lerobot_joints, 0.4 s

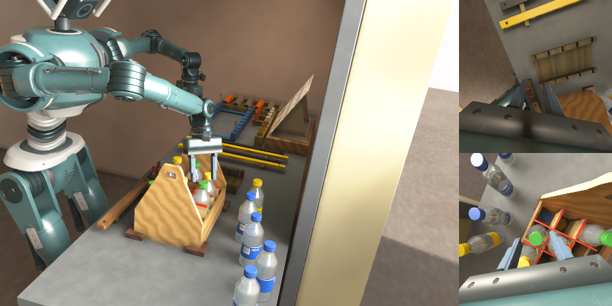R joints 101 5 -118 80 -89 76 -55, 518 -40 954, 19 -24 -95, -79 -62 -1, 56. L joints 118 88 -119 128 -90 88 -80, 322 359 1006, 0 0 -100, 86 -51 0, 32. Torso joints 442. Base. Camera 801 -1150 1539, -17 90 -40, 96 24 12
{"right_j1.pos": 101.1, "right_j2.pos": 5.3, "right_j3.pos": -118.0, "right_j4.pos": 79.8, "right_j5.pos": -89.1, "right_j6.pos": 75.7, "right_j7.pos": -54.6, "right_grip.pos": 51, "left_j1.pos": 117.6, "left_j2.pos": 87.6, "left_j3.pos": -119.0, "left_j4.pos": 128.3, "left_j5.pos": -90.0, "left_j6.pos": 88.5, "left_j7.pos": -80.0, "left_grip.pos": 29, "t1.pos": 442.2, "forward.pos": 0.0, "left.pos": 0.0, "turn_left.pos": 0.0}

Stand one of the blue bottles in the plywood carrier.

{"right_j1.pos": 103.2, "right_j2.pos": 6.7, "right_j3.pos": -114.6, "right_j4.pos": 75.3, "right_j5.pos": -79.6, "right_j6.pos": 79.5, "right_j7.pos": -46.5, "right_grip.pos": 51, "left_j1.pos": 117.6, "left_j2.pos": 87.6, "left_j3.pos": -119.0, "left_j4.pos": 128.3, "left_j5.pos": -90.0, "left_j6.pos": 88.4, "left_j7.pos": -79.9, "left_grip.pos": 29, "t1.pos": 442.4, "forward.pos": -0.1, "left.pos": -0.1, "turn_left.pos": 0.0}
